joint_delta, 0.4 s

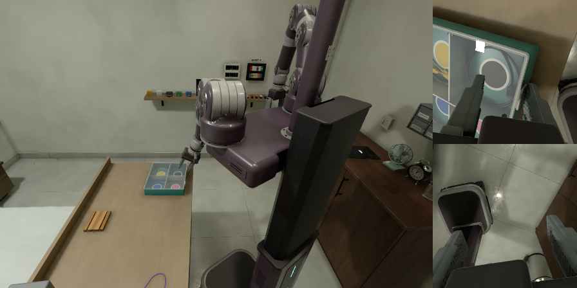R joints 38 23 35 98 0 24 -38, 341 -410 358, 0 0 -100, 0 -100 0, 94. L joints -24 100 20 33 -51 32 35, 506 88 48, 25 35 -90, -51 -74 -43, 47. Torso joints 990. Base. Camera -366 533 815, 67 -52 -53, -59 -81 4

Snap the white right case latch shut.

R498501499498499503503500 L509520480499524492470495 T499 B500500500
